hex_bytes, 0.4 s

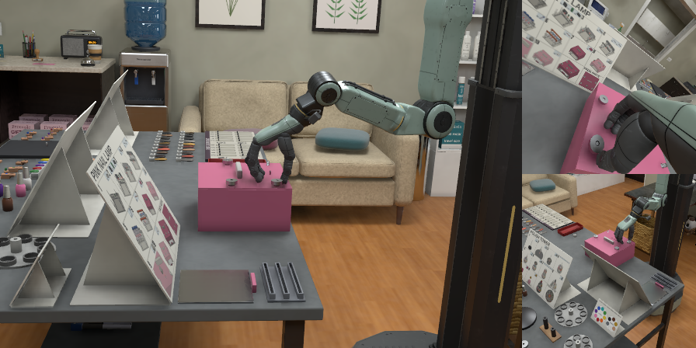R 39 441 1534, 0 100 0, -99 0 17, 43, tips 16 20 149, 27 83 150, 5 83 149, -16 83 145. Base. Camera 577, 1 27 96, 100 -4 0

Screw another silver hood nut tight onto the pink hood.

89179B801800800800A788298557FD800800800800800800800800800800800800
